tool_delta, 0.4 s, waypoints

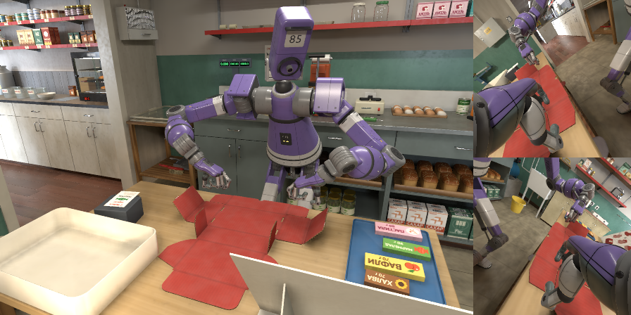R -94 540 1103, 8 100 -3, 92 -9 -37, 29, tips 16 16 107, 16 78 107, 6 44 74, -10 40 66. L 221 540 977, -9 100 3, 93 9 -37, 29, tips 16 -16 107, 16 -77 107, 6 -44 74, -10 -41 66. Base. Camera 580, -1 34 94, 100 3 0

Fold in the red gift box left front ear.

R508495518500500500500t500500500i500499500m500500499 L508506518500500500500t500500500i500500500m500501500r499500500 B500500500
